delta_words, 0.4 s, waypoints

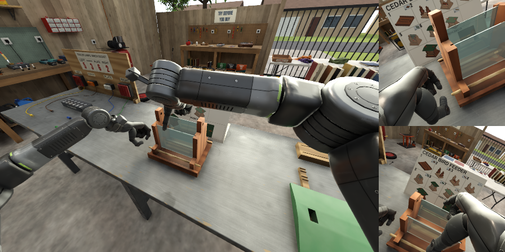R -64 264 406, -22 95 20, 40 -10 91, 71, tips 15 -12 123, 16 105 124, 6 43 79, -10 40 66, -22 39 60. L -214 424 439, 28 95 -14, -44 0 -90, 8, tips 18 -30 106, 18 -63 108, 7 -43 74, -10 -40 66, -22 -39 59. Base. Head 11 31. Camera 492, -1 60 80, 100 2 0

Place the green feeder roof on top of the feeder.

R right 6 up 32 near 3 close 15t500512501i499488501m500500496r500500499l500500500 L right 1 up 36 open 17t498514501i498486501m500500500r500500500l500500500 B500500500 E496500
